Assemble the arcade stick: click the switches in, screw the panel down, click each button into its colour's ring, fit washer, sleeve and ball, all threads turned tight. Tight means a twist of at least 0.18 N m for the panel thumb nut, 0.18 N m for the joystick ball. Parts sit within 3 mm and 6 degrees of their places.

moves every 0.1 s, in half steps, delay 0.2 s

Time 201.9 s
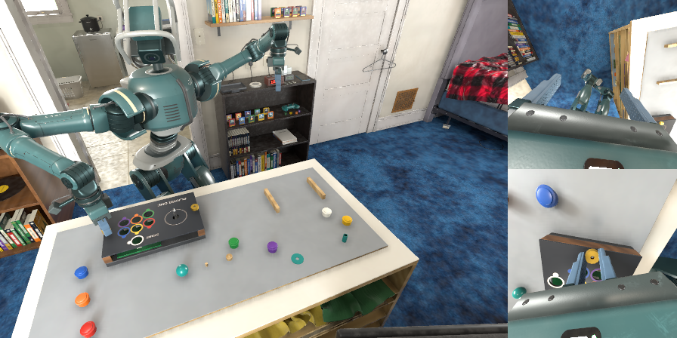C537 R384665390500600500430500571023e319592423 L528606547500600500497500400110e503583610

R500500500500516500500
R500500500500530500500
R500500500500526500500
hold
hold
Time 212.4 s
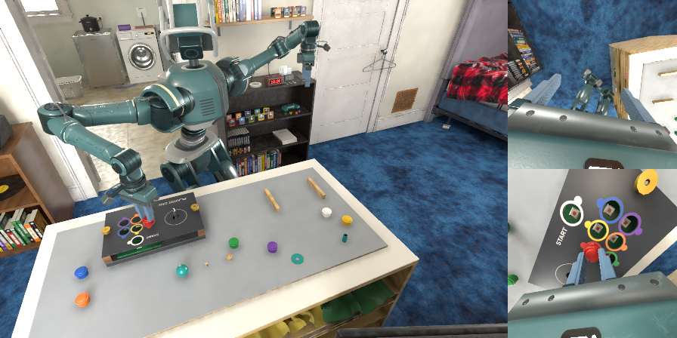C537 R414661400500600500408500540023e351590438 L561606558500600500497500400110e536583621

R500512500
R500510500
R500510500
R500512500
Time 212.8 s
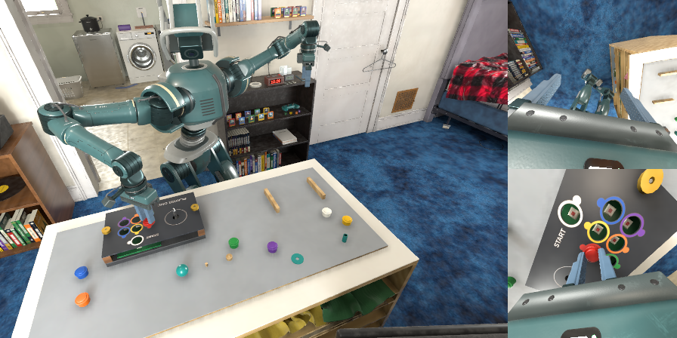C537 R414663400500600500408500540023e351590437 L561606558500600500497500400110e536583621

R500512500
R500514500
R500520500
R500524500
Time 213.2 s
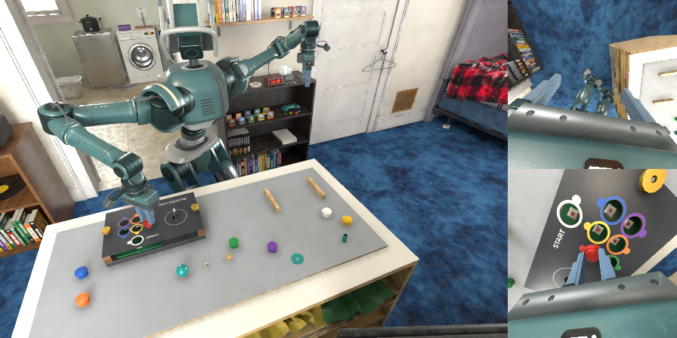C537 R414665400500600500408500540023e351590437 L561606559500600499497499400110e536583621

R500528500
R500532500
R500536500
R501504496500500500500
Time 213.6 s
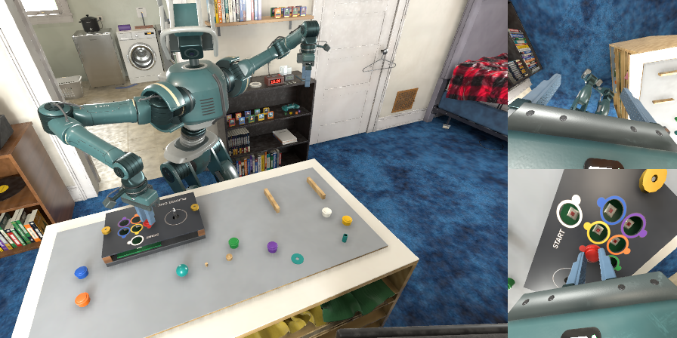C537 R414665400500600499409500540023e352590437 L561606559500600499497499400110e536583621

R500504498502500500500
hold
hold
hold
